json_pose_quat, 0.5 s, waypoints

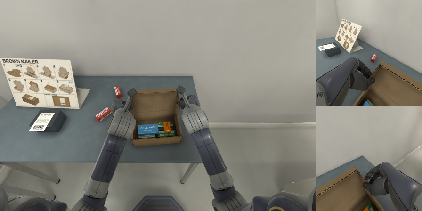R 538 -106 198, 55 44 -71, 63 -78 0, 0, tips 22 40 124, 27 58 126, 5 51 124, -12 48 119, -28 52 109. L 519 132 199, 61 -35 -71, -50 -87 -1, 1, tips 19 -40 124, 19 -57 126, 5 -53 125, -12 -44 120, -28 -50 109. Base. Head 0 50. Camera 110 0 691, 64 0 -77, 0 -100 0
{"right": {"position": [0.538, -0.106, 0.198], "rotation": [0.126, -0.873, -0.308, -0.357], "gripper": 0.000, "thumb": [0.022, 0.040, 0.124], "index": [0.027, 0.058, 0.126], "middle": [0.005, 0.051, 0.124], "ring": [-0.012, 0.048, 0.119], "little": [-0.028, 0.052, 0.109]}, "left": {"position": [0.519, 0.132, 0.199], "rotation": [0.094, 0.893, -0.242, 0.368], "gripper": 0.001, "thumb": [0.019, -0.040, 0.124], "index": [0.019, -0.057, 0.126], "middle": [0.005, -0.053, 0.125], "ring": [-0.012, -0.044, 0.120], "little": [-0.028, -0.050, 0.109]}, "base": [0.000, 0.000, 0.000], "head": [0.001, 0.872]}

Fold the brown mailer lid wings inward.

{"right": {"position": [0.547, -0.152, 0.216], "rotation": [0.204, -0.780, -0.495, -0.324], "gripper": 0.022, "thumb": [0.018, 0.025, 0.124], "index": [0.026, 0.071, 0.126], "middle": [0.005, 0.066, 0.125], "ring": [-0.012, 0.063, 0.120], "little": [-0.027, 0.066, 0.109]}, "left": {"position": [0.521, 0.181, 0.215], "rotation": [0.179, 0.816, -0.433, 0.340], "gripper": 0.021, "thumb": [0.016, -0.027, 0.124], "index": [0.019, -0.070, 0.125], "middle": [0.005, -0.066, 0.125], "ring": [-0.012, -0.062, 0.121], "little": [-0.028, -0.069, 0.109]}}
